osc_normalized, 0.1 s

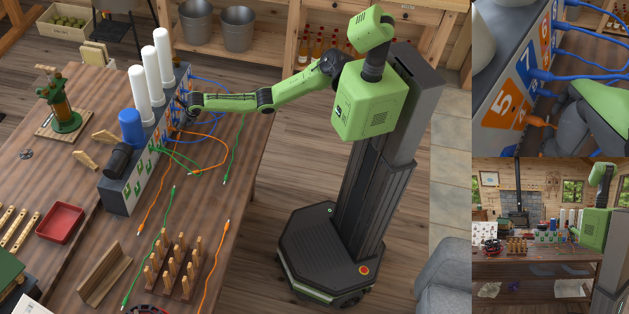R 617 -444 854, 57 9 -82, -51 -74 -44, 11, tips 18 29 106, 17 68 107, 6 44 72, -10 40 66. Base. Camera 853 977 2345, -21 -61 -76, -94 33 0

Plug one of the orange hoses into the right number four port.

[-0.047, 0.029, 0.127, -0.035, -0.016, 0.006, 0.78, 0.000, 0.000, 0.000, 0.003, -0.022, 0.005, 0.000, 0.000, 0.000, 0.000, 0.000, 0.000, -0.001, 0.000, -0.001]
